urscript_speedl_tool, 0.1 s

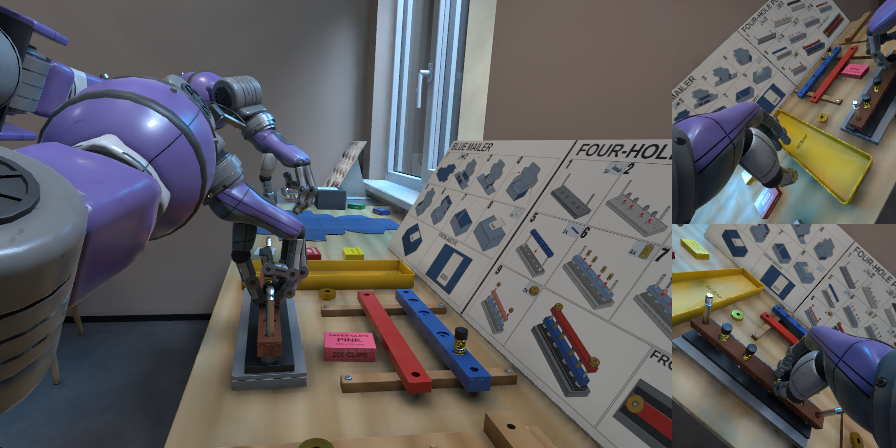R -75 178 483, 0 100 0, 95 0 31, 4, tips 15 35 124, 24 54 125, 6 55 126, -10 40 63. L -89 113 765, 0 100 0, -96 0 28, 36, tips 15 -21 124, 24 -72 125, 6 -72 125, -10 -40 66. Base. Camera 247, 1 19 98, 100 -4 0

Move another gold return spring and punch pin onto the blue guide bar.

speedl(in_tool([0.001, 0.002, -0.009, 0.00, 0.00, 0.00]), a=5) # right
rq_move(255) # right
set_thumb([0.000, 0.000, 0.000]) # right
set_index([-0.001, -0.009, -0.011]) # right
set_middle([0.000, 0.000, 0.000]) # right
set_ring([0.000, 0.000, -0.013]) # right
speedl(in_tool([0.000, 0.000, 0.000, 0.00, 0.00, 0.00]), a=5) # left
rq_move(160) # left
set_thumb([0.000, 0.000, 0.000]) # left
set_index([0.000, 0.000, 0.000]) # left
set_middle([0.000, 0.000, 0.000]) # left
set_ring([0.000, 0.000, 0.000]) # left
set_base([0.000, 0.000, 0.00])
